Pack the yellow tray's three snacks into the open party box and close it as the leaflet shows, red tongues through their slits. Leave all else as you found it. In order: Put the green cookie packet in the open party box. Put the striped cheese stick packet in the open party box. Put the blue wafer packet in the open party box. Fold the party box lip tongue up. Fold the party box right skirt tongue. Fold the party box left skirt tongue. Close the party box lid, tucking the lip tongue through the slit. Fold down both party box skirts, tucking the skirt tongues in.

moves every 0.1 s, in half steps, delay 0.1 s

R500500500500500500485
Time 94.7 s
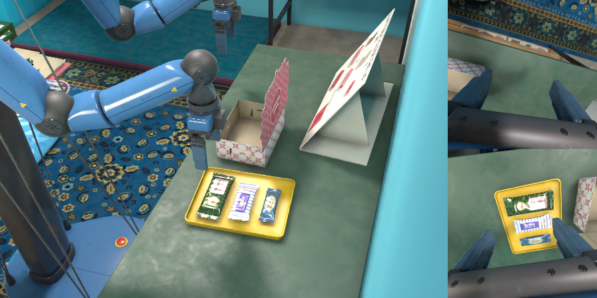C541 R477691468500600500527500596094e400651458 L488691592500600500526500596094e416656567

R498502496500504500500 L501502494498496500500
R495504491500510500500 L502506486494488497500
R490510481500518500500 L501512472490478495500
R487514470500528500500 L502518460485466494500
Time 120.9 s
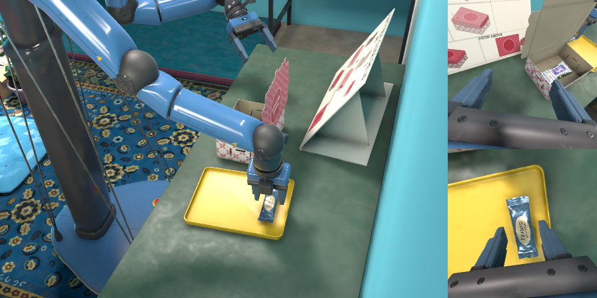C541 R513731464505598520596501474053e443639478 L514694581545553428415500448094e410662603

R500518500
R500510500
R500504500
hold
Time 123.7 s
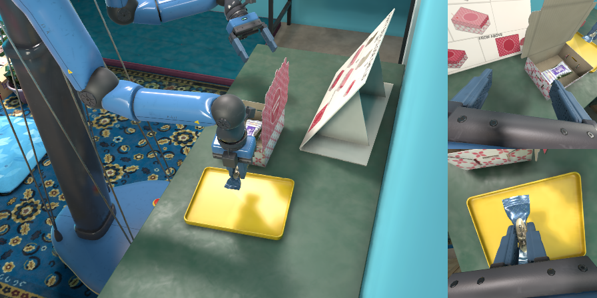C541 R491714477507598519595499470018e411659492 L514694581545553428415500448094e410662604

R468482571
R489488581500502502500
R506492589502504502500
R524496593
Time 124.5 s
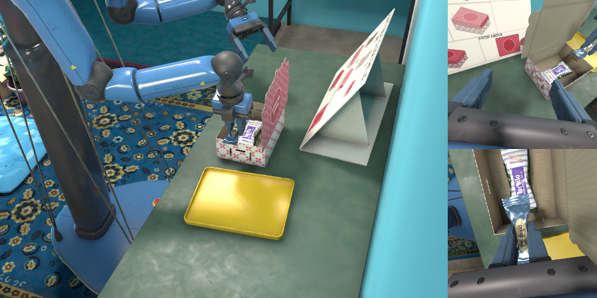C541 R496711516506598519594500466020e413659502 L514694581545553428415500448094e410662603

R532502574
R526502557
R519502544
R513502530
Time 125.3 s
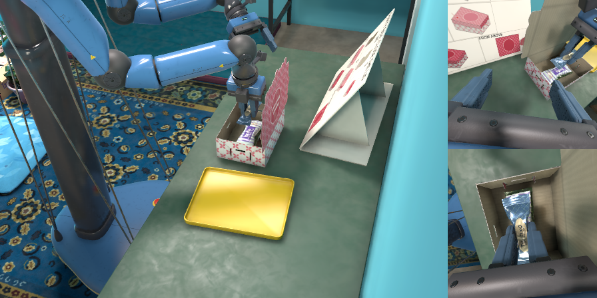C541 R503712532507598519594500465020e421656507 L514694581545553428415500448094e410662603

hold
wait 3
R498506500
R498514500
R500528500
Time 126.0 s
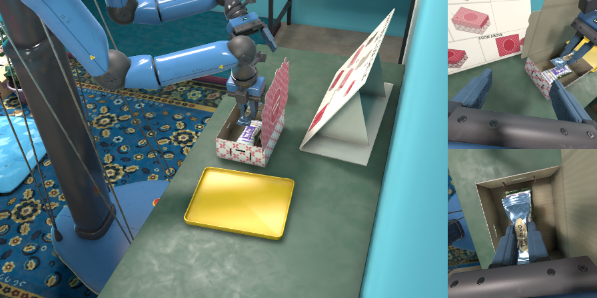C541 R503714532507598519594500465020e420656506 L514694581545553428415500448094e410662604

R500538500
R500542500502498500500
R500544500
R500536500
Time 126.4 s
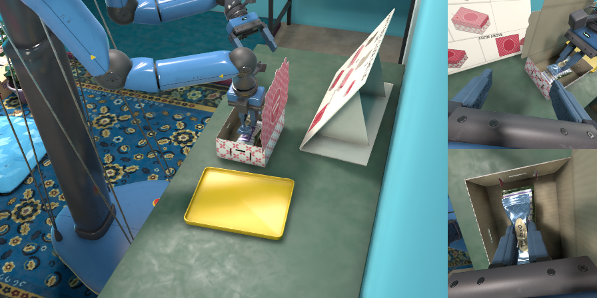C541 R503723532507598520594501466020e421655507 L514694581545553428415500448094e410662604

R500526500
R500514500
R500508500500500498525
hold
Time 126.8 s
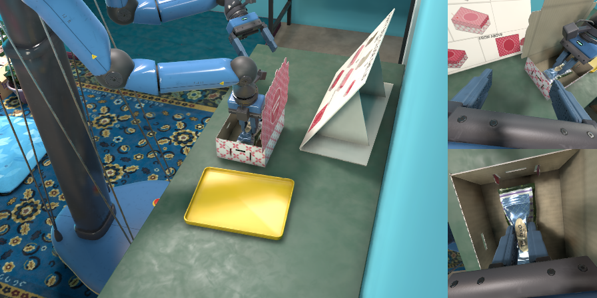C541 R503727532507598520594500465020e422655507 L514694581545553428415500448094e410662603

hold
hold
hold
hold
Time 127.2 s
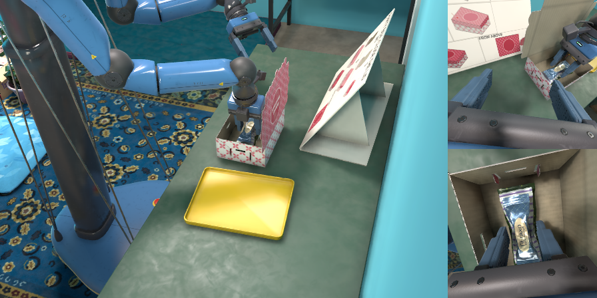C541 R503727532507598520594500465045e422655507 L514694581545553428415500448094e410662603

hold
hold
R500486500 L501494494502502498460
R498472498 L500488486504506496460
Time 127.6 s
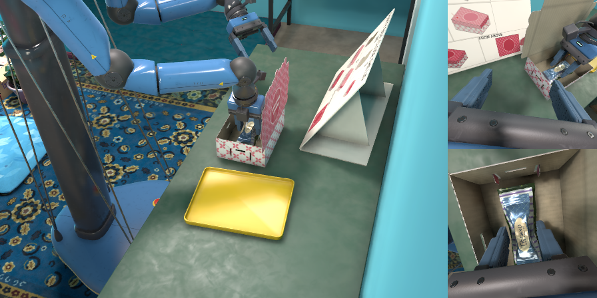C541 R503726532507598520594500465045e421655506 L514694580544553428415501448094e410662604

R495456491504502498500 L499478476509510493460
R492446483509506495473 L499468468513514491500
R485440468517510490500 L501460458515518490460
R479440453526514483500 L501456452517520488460
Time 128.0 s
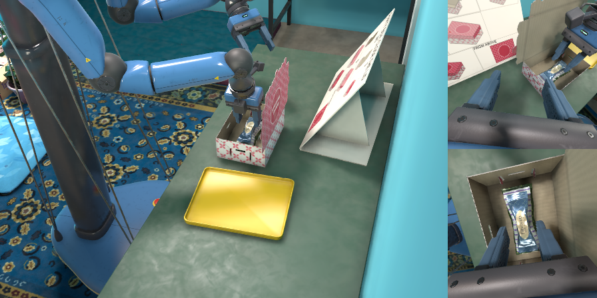C541 R502715528513596526592498461045e415658504 L514688573540557428410510458054e412662604

R475452437533518477500 L499454450518520486464
R472462423539520476500 L499454452518520486500
R477470415541522474500 L501454452518522486500
R485474412541522472500 L501456450518522486500
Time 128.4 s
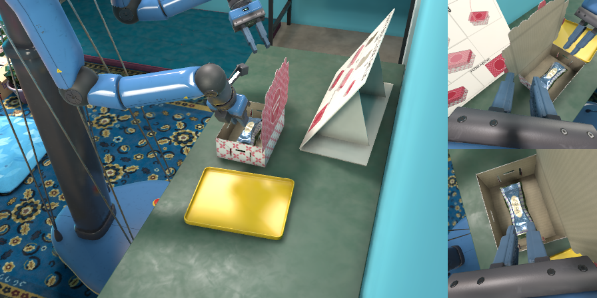C541 R496705512534581547585495447018e397662499 L514677562536562430407525475018e416662605

R498480411541522472500 L502460446519522488500
R512484413541522474500 L504462440522524486500
R525490422537518478500 L504466430522526484500
R535492433532510481500 L505472420524528482500
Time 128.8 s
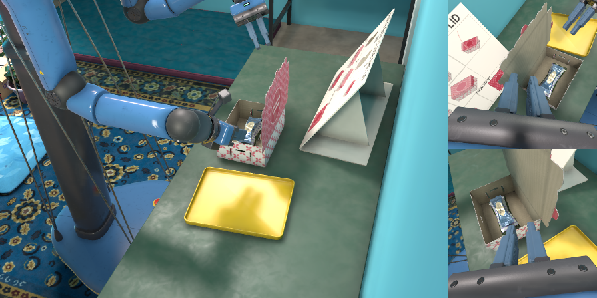C541 R497702494556555561575497434018e395662496 L514669549531570435408538497018e425662602

R537494452524496486500 L506480412526530483500
R532498469515486490500 L506484410526528485500
R524500486509478495500 L506490422523524492500
R518498500502476500500 L508496441520520504500
